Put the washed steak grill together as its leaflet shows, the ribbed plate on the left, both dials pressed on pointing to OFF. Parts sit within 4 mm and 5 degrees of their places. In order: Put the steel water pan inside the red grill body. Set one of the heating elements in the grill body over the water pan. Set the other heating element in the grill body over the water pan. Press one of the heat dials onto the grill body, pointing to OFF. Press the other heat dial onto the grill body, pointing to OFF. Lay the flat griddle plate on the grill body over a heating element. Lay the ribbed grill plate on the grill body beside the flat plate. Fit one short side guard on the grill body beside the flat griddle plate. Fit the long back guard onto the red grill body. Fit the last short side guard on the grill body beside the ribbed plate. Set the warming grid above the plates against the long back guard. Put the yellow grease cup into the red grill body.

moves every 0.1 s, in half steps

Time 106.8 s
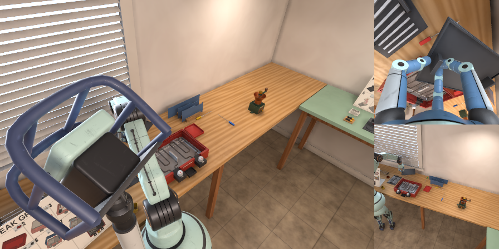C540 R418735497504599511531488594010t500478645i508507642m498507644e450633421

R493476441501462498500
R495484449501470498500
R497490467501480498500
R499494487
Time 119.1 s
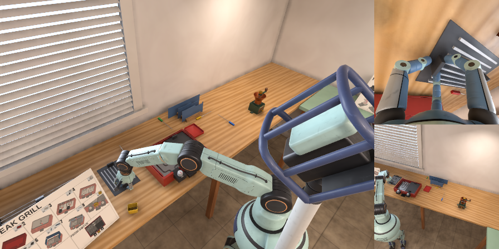C540 R426772440486598515435479573033t500480647i523514647m477514647e511674410

Rt500505500
Rt500505498i492495497m508495497
Rt500515492i479487489m521487489
Rt500524486i469481480m532481480
Rt500527484i470480479m529480479
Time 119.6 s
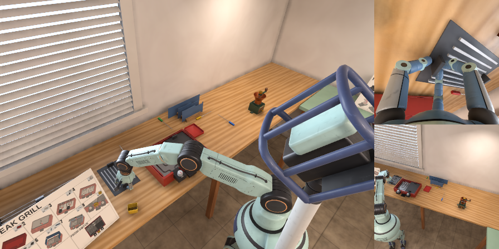C540 R426772440486598515435480573017t500480646i507513642m493513642e511675410

Ri479481483m521481483
Ri484481485m516481485
hold
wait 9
R500486500
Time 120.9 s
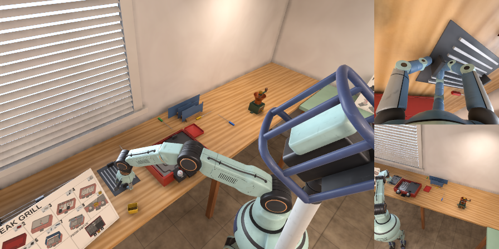C540 R426772440487598514435481573016t500480646i506513641m494513641e511675410

R500468500
R497454501
R498452499505500503500
R501468498
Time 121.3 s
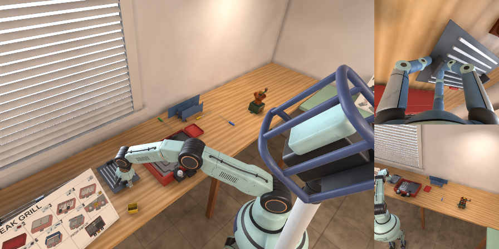C540 R426764440487598514435480573016t500480647i506513641m494513641e512671410

R500486500
hold
hold
hold
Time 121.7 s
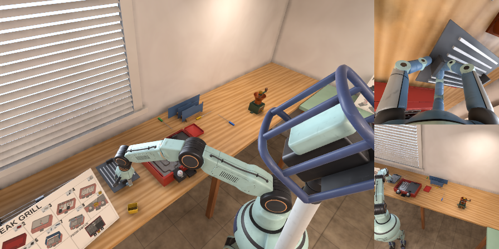C540 R426763440487598515435480573016t500480647i506513641m494513641e513670410

hold
R498496499504500505500
hold
hold
